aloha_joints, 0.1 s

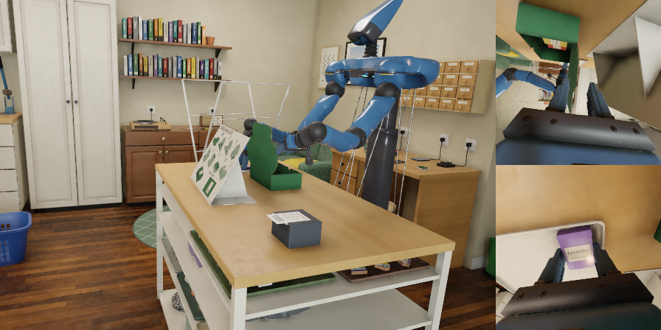R joints -5 34 78 -1 -102 5, 660 -173 860, 17 0 -98, 2 100 0, 53. L joints 27 53 53 65 -113 -88, 670 304 1030, 13 -87 -48, 99 11 7, 36. Torso joints 613. Base. Camera 1389 1654 1309, -38 -90 -22, -93 38 5
[0.466, 0.923, 0.922, 1.132, -1.975, -1.545, 0.38, -0.080, 0.594, 1.355, -0.016, -1.774, 0.091, 0.57, 0.613, 0.000, 0.000, 0.000]

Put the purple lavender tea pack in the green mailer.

[0.466, 0.921, 0.928, 1.134, -1.976, -1.542, 0.38, -0.081, 0.568, 1.478, -0.015, -1.810, 0.083, 0.50, 0.613, 0.000, 0.000, 0.000]
